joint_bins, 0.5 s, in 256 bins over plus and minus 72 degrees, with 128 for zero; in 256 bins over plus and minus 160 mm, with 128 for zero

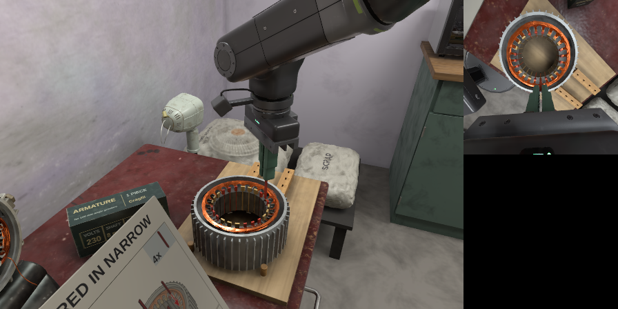R joints -4 26 92 0 62 -72, 502 -33 154, 0 0 -100, 97 -23 0, 4. Torso joints 361. Camera 143 311 495, 69 -50 -52, -59 -81 -1

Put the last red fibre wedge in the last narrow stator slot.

128 133 132 128 118 128 0 128
